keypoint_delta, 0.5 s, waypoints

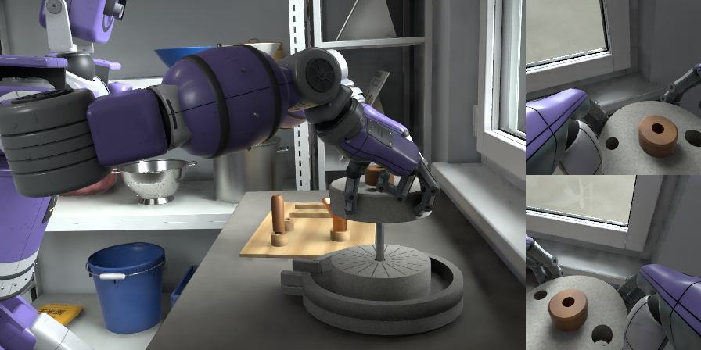R 162 197 753, 5 90 43, 98 4 -20, 81, tips -4 -1 121, 19 101 124, 3 89 126, -10 42 56. L 180 196 855, -10 90 -43, -99 -4 14, 76, tips -6 -1 121, 16 -97 124, 2 -88 125, -12 -84 122. Base. Camera 373, -1 20 98, 100 5 0

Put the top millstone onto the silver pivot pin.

R501507513509498497483494517t519526503i504483503m504487499r500500500 L487505489520501491491496500t521475502i504517502m502507499r500500500
